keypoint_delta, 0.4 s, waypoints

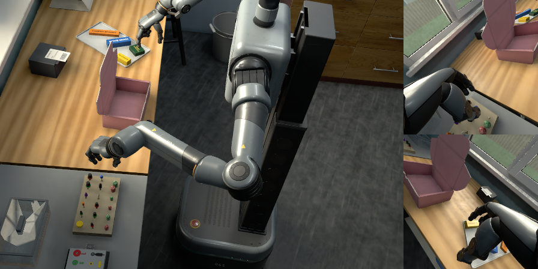R -84 1216 1587, 4 100 -9, -95 1 -32, 50, tips 17 1 124, 28 91 125, 6 44 75, -13 40 67. L -169 1213 952, 4 100 8, 84 0 -54, 39, tips 16 -19 124, 26 -74 125, 6 -74 125, -15 -75 121. Base. Camera 2095, 8 74 67, 99 -11 0

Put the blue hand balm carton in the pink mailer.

R501499500505501501496500499t500500500i500500500m500500500r500500499 L501500499504500498497499503t500499499i500500500m500500500r500500500 B569498461
